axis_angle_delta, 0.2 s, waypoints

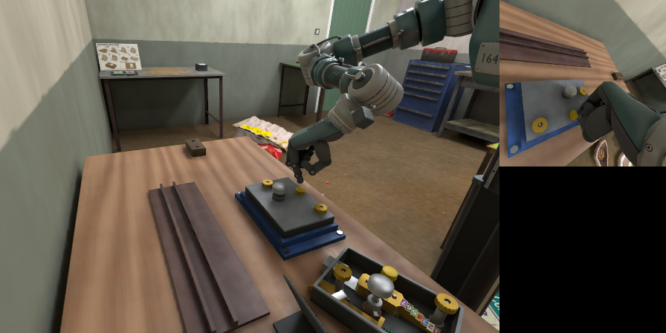R 455 -34 81, 0 0 -100, 88 -48 0, 0, tips 23 45 81, 17 50 125, 6 44 75, -10 40 67, -23 38 60. Base. Camera 667 450 361, -17 -88 -45, -98 17 4

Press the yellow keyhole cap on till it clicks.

position: 0.0 0.0 0.0; rotation: -0.65 -0.06 0.75 0.6; thumb: -0.1 -0.1 -0.1; index: 0.0 -0.1 0.0; middle: 0.0 0.0 0.0; ring: 0.0 0.0 0.0; little: 0.0 0.0 0.0
base: 0.0 0.0 0.0
